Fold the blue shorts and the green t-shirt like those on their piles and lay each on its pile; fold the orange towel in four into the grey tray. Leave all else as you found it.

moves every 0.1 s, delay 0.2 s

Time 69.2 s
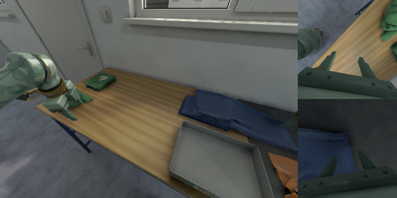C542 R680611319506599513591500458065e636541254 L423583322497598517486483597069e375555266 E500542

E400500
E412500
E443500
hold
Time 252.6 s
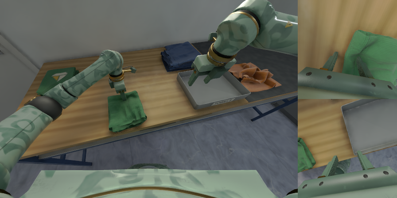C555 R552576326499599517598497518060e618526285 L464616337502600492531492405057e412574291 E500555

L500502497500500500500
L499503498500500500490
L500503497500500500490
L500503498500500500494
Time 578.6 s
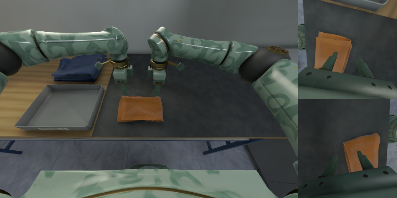C555 R511597333500599490500490401059e576541307 L472597334500599490499510599059e411531302 E500555

R499500500 L500500499
hold
hold
hold
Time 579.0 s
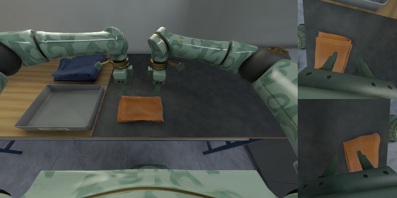C555 R511597333500599490500490401059e576541308 L472597334500599490499510599059e411531302 E500555

R500506498499500500500 L501506499499500500500
R500512497498500500500 L501512498
R500515496 L501516498498500500500
R500515496499500500500 L501515498
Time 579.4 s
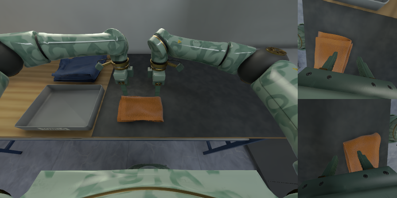C555 R510599333500599489500489401059e576542308 L472599334500599489499511599059e411531302 E500555

R500515496498500500500 L501515497499501500500
R500515497 L500514497499500500500
R500513498 L500513499499500500500
R500511499 L500511499
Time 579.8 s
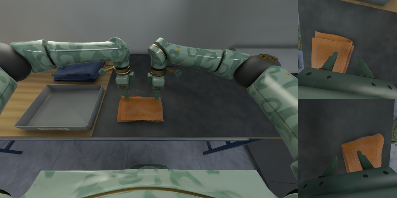C555 R510605332500599486500486401059e576546307 L472605333500599487500513599059e412536303 E500555

R500510499 L500510499
R500510499 L500511499
R500511500 L500511500
R500511500 L500510500
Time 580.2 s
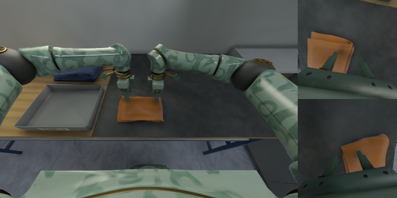C555 R510610331500599486500486401059e575549307 L472610333500599486500514599059e412539303 E500555

R500510500 L500510500
R500509499500500500496 L500509499500500500496
R501506498499500500500 L500506498
R501503498499500500493 L500503498499500500494
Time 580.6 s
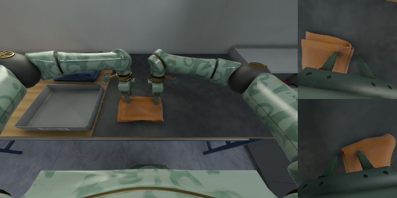C555 R510615331500599486500486401060e575551306 L472615333500599486500514599059e413542303 E500555

R501502498498500500500 L500502498498500500500
R500502499498500500494 L500502498498500500494
R500502498 L500503498
R501502499499500500492 L500502498499500500495
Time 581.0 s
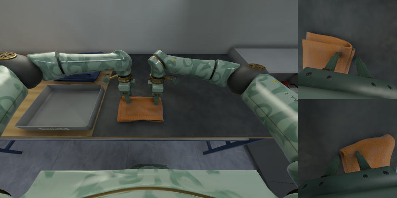C555 R510616330500599483501483401046e574552306 L472616332500599483500517599046e413543303 E500555

R501502498 L500502497498500500500
R500503499499500500494 L500503498499500500490
R501503498499500500500 L500503497499500500500
R501503498499500499493 L500503498499500500497
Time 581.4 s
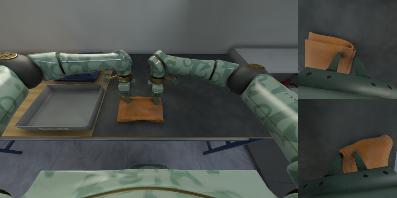C555 R510616329500598481501481402036e574553306 L472616331500598481500519598033e414543303 E500555

R501503498498500499500 L500503498498500500500
R501503498499500500493 L500503497498500500490
R501503498499500500500 L500504496498500500490
R501503498499500500493 L500504495498500500493
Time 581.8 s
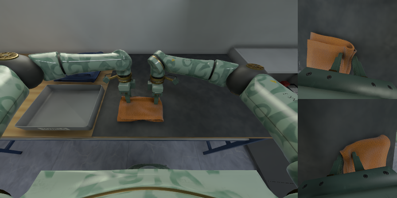C555 R510616328500597478500478403026e574553306 L472616331500598479500521598025e414543303 E500555

R500504497498500500500 L500504495498500500500
R501504497499500500490 L500505494497500500490
R501504497499500499490 L500506493497500500490
R501505497499500499491 L500506493497500500491
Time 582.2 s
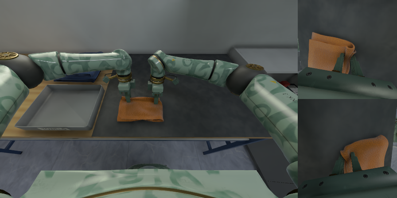C555 R510616327499597475500475403018e574553306 L472615330500597477500523597017e414543303 E500555

R501505497499500500491 L500506494497500500492
R501505498499500500493 L500507495498500501493
R501505498499500499493 L500507496499500501493
R501505498500500499493 L499507496499501500493
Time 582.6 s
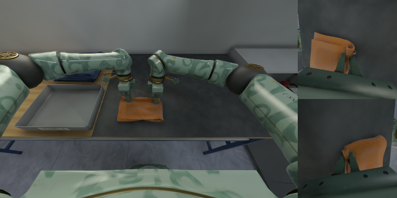C555 R510615327499597474501474403014e574553306 L472615329501597475499525597015e414543303 E500555

L499507496
hold
hold
hold
R502500497498500499500 L499501496497500501500
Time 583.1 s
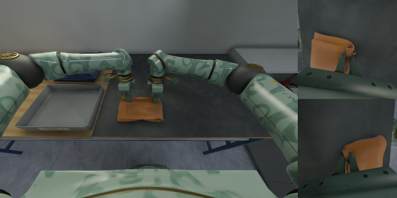C555 R510615327500597474501474403013e573553307 L472615329500597475500525597014e414543303 E500555

R502494497497500499500 L499495495496500501500
R501490496496500500494 L499491496496500500500
R501487496496500500494 L499487496496500500500
R501484497495500500495 L499484496495500500500
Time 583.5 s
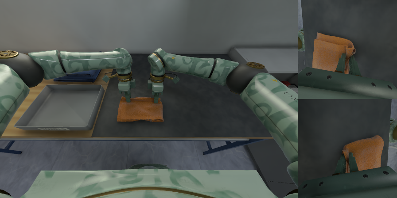C555 R510613326500596472500472404010e573551306 L472613328500596472500528596013e415542303 E500555

R500482497495500500495 L500482495494500500500
R500482496494500499495 L500482495494500500500
R500482495494500500500 L500482495495500500500
R500482496494500500500 L500482495495500500500
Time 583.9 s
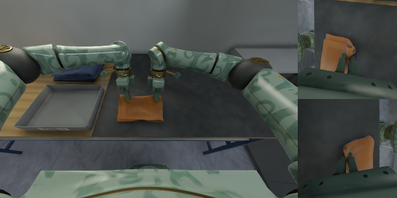C555 R511607325500594466500466406009e573548307 L472606326500594465500535594013e415539304 E500555

R500483496495500500500 L500483496495500500500
R500489497496500500500 L500490497496500500500
hold
hold
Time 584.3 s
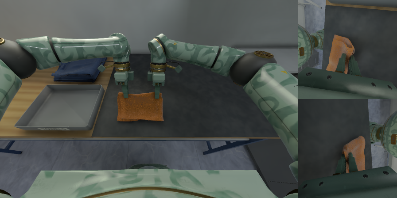C555 R510600324500591459500459409009e572544308 L472599325501591459499541591013e415535304 E500555

hold
hold
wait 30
R501491495501500500500 L500490495501500501500
R501482491 L500481490502500501500
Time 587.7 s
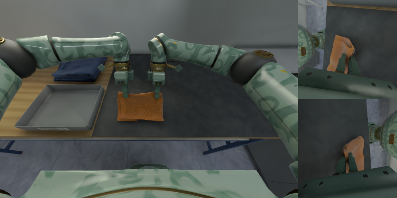C555 R510599324500591458500458409009e572544308 L472599325501591458499542591013e416534304 E500555

R501477488502500499500 L500477488502501500500
R500478488502500499500 L500478488502500500500
R500478489502500500500 L499478489502500500500
R500478489502500500500 L500478489502500500500
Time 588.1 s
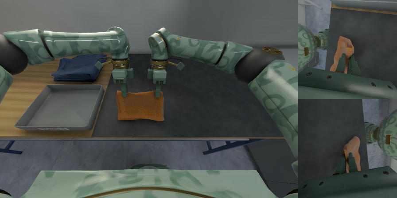C555 R511593321500592460500460408009e574541308 L472593322500592460500540592013e413530303 E500555

R500477488502500500500 L500477489502500500500
R500475489503500500500 L500475489503500500500
R501474490503500500500 L499474490504500500500
R501474490503499500500 L500474490504500500500
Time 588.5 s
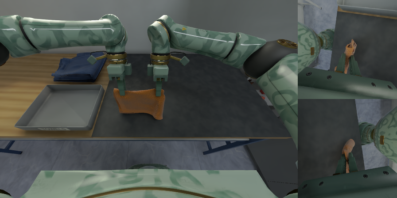C555 R511584316500593463500463407009e577536308 L472584317500593463499537593013e410523301 E500555

R500475489504499500500 L500475489503501500500
R500477490504500499500 L500477490503500500500
R500485493 L500485494502500500500
hold
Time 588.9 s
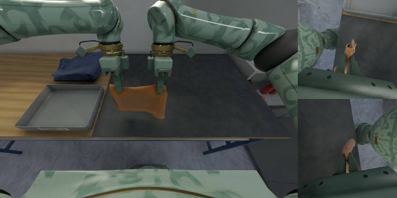C555 R511573312500595469501469405009e579530307 L472573313500595469500531595013e407515298 E500555

L500499500
hold
hold
R500499499501500500500
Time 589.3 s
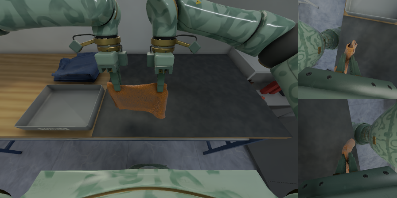C555 R511569311500595470500470405009e579528307 L472569312500596471500529596013e407513297 E500555

hold
hold
hold
hold
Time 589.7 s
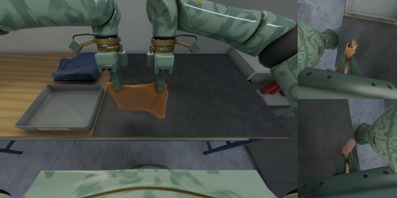C555 R510569311500596471500470404009e579528307 L472569312500596471500529596013e407513297 E500555

hold
hold
hold
hold
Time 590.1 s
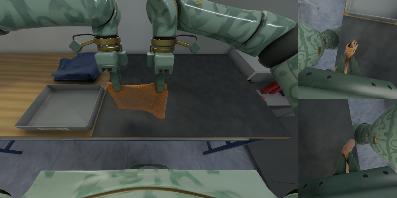C555 R511569311500596471500471404009e579528307 L472569312500596471500529596013e407513297 E500555

hold
hold
hold
hold
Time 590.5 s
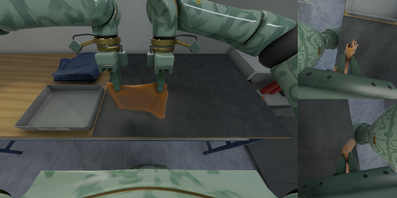C555 R511569311500596471500471404009e579528307 L472569312500596471500529596013e407513297 E500555

R501496492501500500500 L500496491501500500500
R501493484502500500500 L499493483
R501492480 L499491479502500501500
R501492480501500500500 L500492479
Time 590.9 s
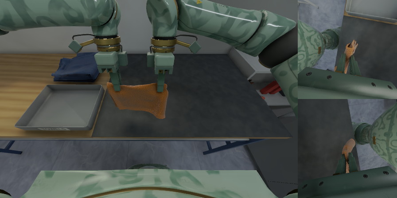C555 R511569309500596471500471404009e580528307 L472569310500596471500529596013e406512296 E500555

R501492481501500500500 L500492480501500500500
R501492482502500500500 L499493482501500500500
R500495488e500502500 L499495488
Re498504501
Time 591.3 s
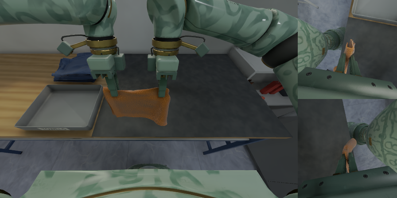C555 R511566302500596473500473404009e581528306 L472566302500596473500527596013e404509294 E500555

hold
hold
hold
B500502500
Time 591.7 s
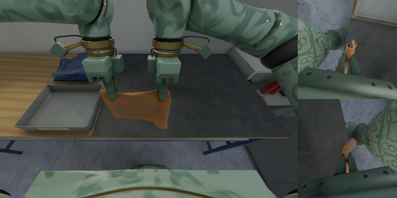C555 R511564299500597474500474403009e581529306 L472564299500596474499526596013e403508293 E500555

B500507500
B500515500
B500523500
B500531500
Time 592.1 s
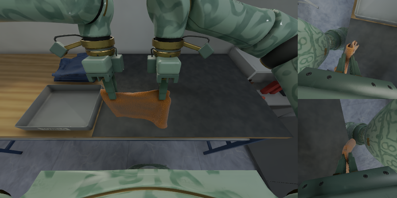C555 R511564299500597474500474403009e580529307 L472564299500597474499526597013e402508293 E500555

B500538500
B500544500
B500550500
B501554500
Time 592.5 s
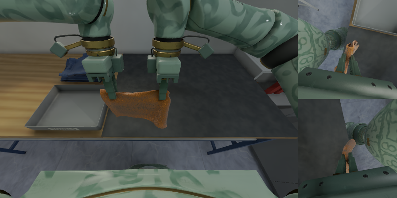C555 R511564299500597474500474403009e581529307 L472564299500597474499526597013e403508293 E500555

B501557499
B500560499
B500562500
B500562500
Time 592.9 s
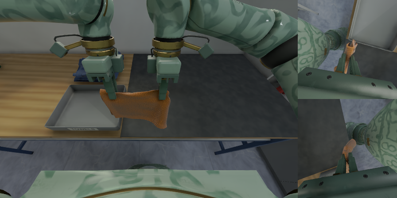C555 R511564299500597474500474403009e581529307 L472564299500597474499526597013e403508293 E500555

B500560500
B500557500
L501499499 B501554500
B501551500
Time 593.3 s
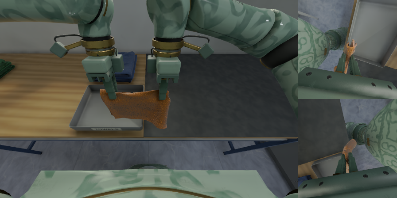C555 R511564299500597474500474403009e581529306 L472564299500597474499526597013e403508293 E500555

B500546500
B500539500
B500533500
R503499499500500500500 B500526500
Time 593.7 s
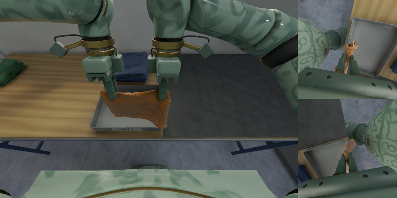C555 R511564299500597474500474403009e581528306 L473564299500597474499526597013e403508293 E500555

B500518500
B500509500
hold
hold
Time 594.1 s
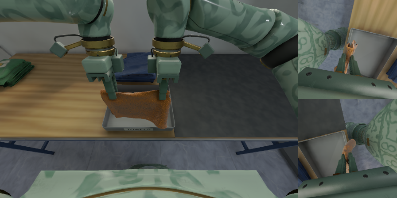C555 R511564299500597474500474403009e582528306 L473564299500597474499526597013e403508293 E500555

R501500500
hold
hold
hold
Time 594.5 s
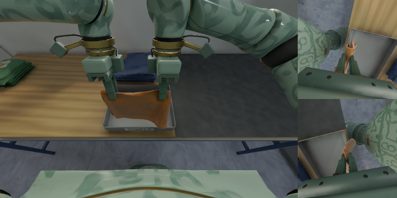C555 R511564299500597474500474403009e581528306 L472564299500597474499526597013e403508293 E500555

hold
hold
hold
hold
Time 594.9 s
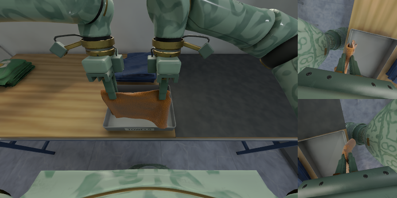C555 R511564299500597474500474403009e581528307 L472564299500597474499526597013e403508293 E500555

hold
hold
hold
hold
